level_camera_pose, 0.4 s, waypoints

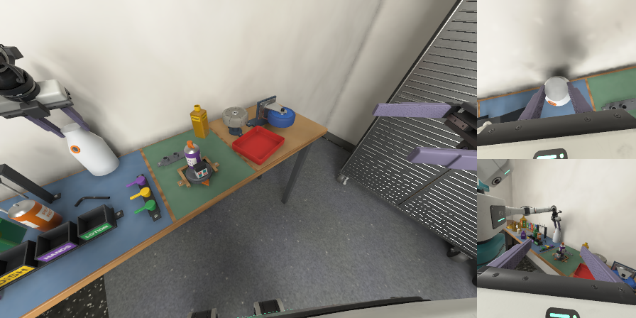R 285 164 237, -98 7 19, 19 0 98, 128. L -532 299 426, -24 90 37, 84 0 54, 55. Camera 481, 0 71 70, 100 0 0
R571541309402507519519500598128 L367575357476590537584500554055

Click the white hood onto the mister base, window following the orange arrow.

L376563348474590536581500559044
